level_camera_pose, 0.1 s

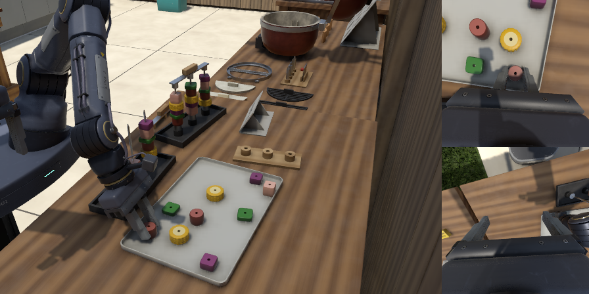R -375 375 540, 0 100 0, 48 0 88, 110. L -154 603 634, 39 91 -15, -35 0 -94, 29. Base. Camera 627, 0 54 84, 100 0 0
R406594385500600500548500588110 L461651408539591485465500406029 B500500500

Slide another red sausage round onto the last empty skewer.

L461649409539591485465500406026
